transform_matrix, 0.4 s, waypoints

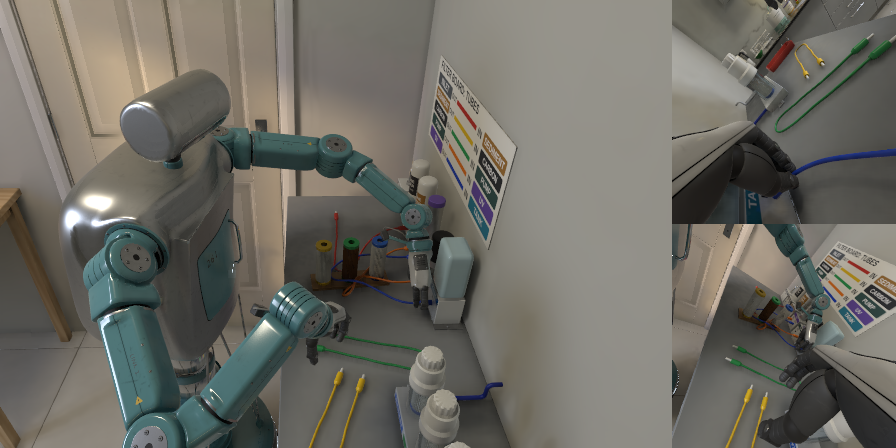R 420 -192 185, 0 -1 -100, 42 91 0, 58, tips 15 10 124, 21 83 125, 4 83 125. L 614 113 47, 11 3 -99, -21 98 0, 3, tips 15 -38 125, 20 -54 126, 5 -58 125. Base. Camera 511 -812 928, -10 81 -58, 99 15 3
right matrix: -0.908 0.419 0.003 0.420 0.419 0.908 -0.006 -0.192 -0.005 -0.004 -1.000 0.185; gripper: 0.058; thumb: 0.015 0.010 0.124; index: 0.021 0.083 0.125; middle: 0.004 0.083 0.125
left matrix: -0.972 -0.205 0.114 0.614 -0.203 0.979 0.027 0.113 -0.118 0.003 -0.993 0.047; gripper: 0.003; thumb: 0.015 -0.038 0.125; index: 0.020 -0.054 0.126; middle: 0.005 -0.058 0.125
base: 0.000 0.000 0.000

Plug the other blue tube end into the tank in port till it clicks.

right matrix: -0.908 0.419 0.001 0.421 0.419 0.908 -0.007 -0.192 -0.004 -0.006 -1.000 0.185
left matrix: -0.969 -0.214 0.126 0.612 -0.212 0.977 0.029 0.114 -0.129 0.001 -0.992 0.067; gripper: 0.030; thumb: 0.015 -0.024 0.124; index: 0.021 -0.069 0.125; middle: 0.004 -0.069 0.125
